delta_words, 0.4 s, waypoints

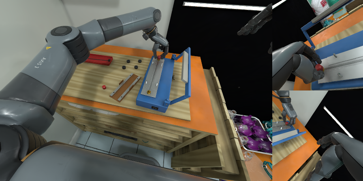R 389 163 330, 0 100 0, -7 0 100, 96, tips 17 -13 122, 29 106 123, 6 107 125, -18 107 121. L 140 375 547, 0 100 0, -100 0 -4, 19, tips 17 -29 124, 25 -65 125, 6 -64 125, -14 -42 56. Base. Camera 483, 0 80 60, 100 0 0

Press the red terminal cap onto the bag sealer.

R right 0t500500500i500500500m500500500r500500500 L up 5 open 2t500500500i500500500m500498500r500502509 B500500500
